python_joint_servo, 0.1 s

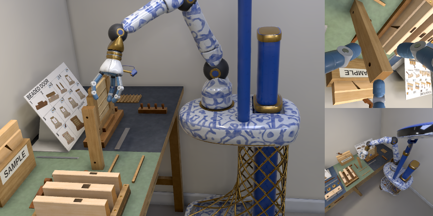R joints 0 16 41 98 9 45 -61, 451 352 283, 15 47 -87, -9 88 46, 57, tips 0 -34 146, 30 17 146, -36 21 146. Torso joints 563. Base. Camera -49 1715 908, 19 -88 -43, -98 -17 -8
arm.servo_j([0.006, 0.278, 0.709, 1.715, 0.162, 0.793, -1.070])
arm.gripper.move(0.057)
arm.move_thumb(0.000, -0.034, 0.146)
arm.move_index(0.030, 0.017, 0.146)
arm.move_middle(-0.036, 0.021, 0.146)
torso.move(0.563)
base.move(0.000, 0.000, 0.000)

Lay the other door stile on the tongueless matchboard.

arm.servo_j([-0.275, 0.325, 0.631, 1.596, -0.231, 0.972, -0.871])
arm.gripper.move(0.058)
arm.move_thumb(0.000, -0.037, 0.146)
arm.move_index(0.032, 0.018, 0.146)
arm.move_middle(-0.033, 0.019, 0.147)
